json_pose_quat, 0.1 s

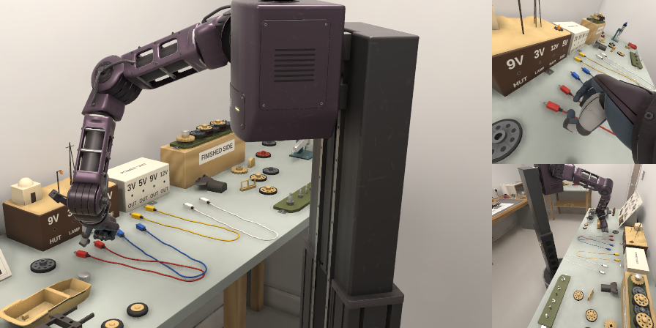R 394 -315 49, 31 -24 -92, -62 -79 0, 9, tips 14 24 90, 15 54 91, 5 36 62, -8 34 56, -18 33 50. Base. Camera 323 968 664, -21 -92 -32, -98 22 2
{"arm": {"position": [0.394, -0.315, 0.049], "rotation": [0.064, 0.926, -0.321, 0.187], "gripper": 0.009, "thumb": [0.014, 0.024, 0.090], "index": [0.015, 0.054, 0.091], "middle": [0.005, 0.036, 0.062], "ring": [-0.008, 0.034, 0.056], "little": [-0.018, 0.033, 0.050]}, "base": [0.000, 0.000, 0.000]}

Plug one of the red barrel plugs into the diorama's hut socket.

{"arm": {"position": [0.398, -0.325, 0.033], "rotation": [0.069, 0.921, -0.332, 0.189], "thumb": [0.015, 0.024, 0.091], "index": [0.015, 0.055, 0.092], "middle": [0.005, 0.037, 0.062]}}
